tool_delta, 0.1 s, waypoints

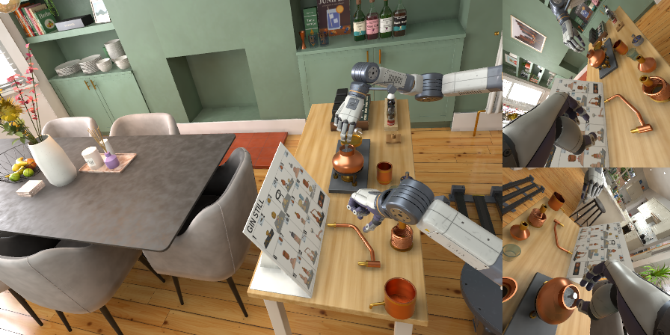R 210 682 1047, -19 98 10, -54 -2 -84, 23, tips 15 28 125, 24 66 125, 6 66 125, -10 40 65, -21 40 59. L 154 686 635, -33 94 10, 10 14 -99, 14, tips 15 -26 124, 16 -67 126, 6 -44 74, -10 -40 66, -21 -39 59. Base. Camera 899, -13 58 81, 98 21 0

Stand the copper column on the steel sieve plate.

R515494495500500500542t500476500i500524500m500523500r500500501l500499501 L500500500500500500501t500500500i500499499m499499500r500500500l500500500 B500500500
